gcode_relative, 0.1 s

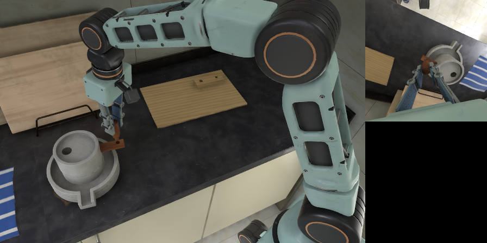R 538 168 193, 8 3 -100, -33 95 0, 22. Base. Camera 59 394 771, 47 -47 -74, -68 -74 4

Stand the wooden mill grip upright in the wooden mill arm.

G91 G1 X0.2 Y0.1 Z-4.7 A0.0 B0.0 C0.0 S11.3
